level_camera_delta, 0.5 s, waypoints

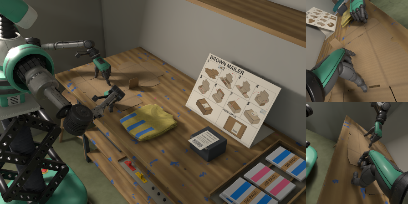R -231 1060 1456, -7 98 17, -34 -18 92, 16, tips 17 25 106, 17 69 108, 6 43 74, -10 40 66, -22 38 60. L -293 1049 1705, 1 100 0, -74 1 67, 79, tips 14 18 120, 15 -108 123, 6 -44 74, -10 -40 66, -22 -39 60. Base. Camera 1060, 0 58 82, 100 0 0

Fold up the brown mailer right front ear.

R490500516500500500501t500499500i500500500m500500500r500500499l500500500 L499506499500500502498t502498501i501497498m500500500r500500500l500500500 B500500500
